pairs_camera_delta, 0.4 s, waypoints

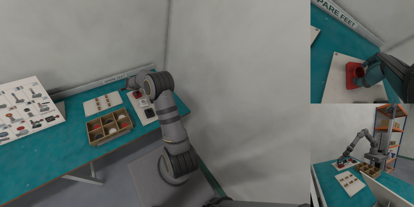R -136 -81 891, 0 61 79, 13 -78 61, 19, tips 13 17 104, 13 61 105, 5 36 60. Base. Camera 1485, 0 -61 -79

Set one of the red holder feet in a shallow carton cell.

position x=-2 y=-20 z=-30 rotation rx=-0.1 ry=-0.9 rz=-1.2 grip=-15 thumb thumb_x=+2 thumb_y=+20 thumb_z=-5 index index_x=+2 index_y=-19 index_z=-5 middle middle_x=+0 middle_y=+0 middle_z=-4 | base forward=+0 left=+0 turn_left=+0.0
